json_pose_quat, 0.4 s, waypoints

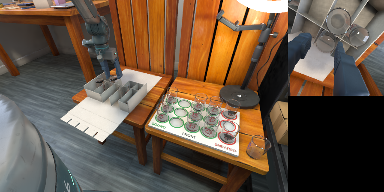R 367 586 497, 0 -1 -100, -74 67 0, 54. Base. Camera 249 -139 901, 31 72 -62, 90 -44 -7
{"arm": {"position": [0.367, 0.586, 0.497], "rotation": [0.002, 0.407, -0.913, 0.002], "gripper": 0.054}, "base": [0.000, 0.000, 0.000]}

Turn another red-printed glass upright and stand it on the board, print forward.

{"arm": {"position": [0.369, 0.584, 0.488], "rotation": [0.001, 0.407, -0.913, 0.002]}}
